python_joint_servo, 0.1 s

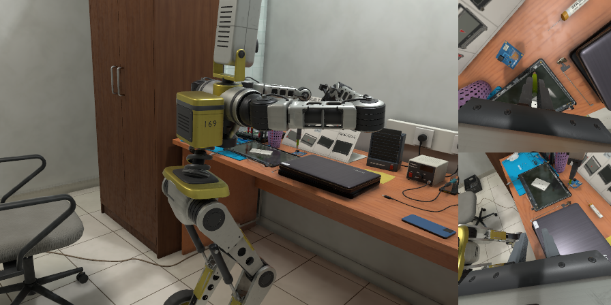R joints 98 54 -90 118 -60 54 -32, 379 -54 997, 0 71 -71, 100 0 0, 30. L joints 89 28 -93 56 -90 87 168, 584 238 861, -1 3 -100, -64 -77 -2, 10. Torso joints 341. Base. Camera -632 -1185 1320, 48 83 -29, 87 -49 4
right.servo_j([1.717, 0.947, -1.564, 2.067, -1.046, 0.945, -0.562])
right.gripper.move(0.030)
left.servo_j([1.548, 0.497, -1.624, 0.973, -1.572, 1.526, 2.926])
left.gripper.move(0.010)
torso.move(0.341)
base.move(0.000, 0.000, 0.000)

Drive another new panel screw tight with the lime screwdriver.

left.servo_j([1.543, 0.497, -1.625, 0.972, -1.573, 1.520, 2.926])
left.gripper.move(0.000)
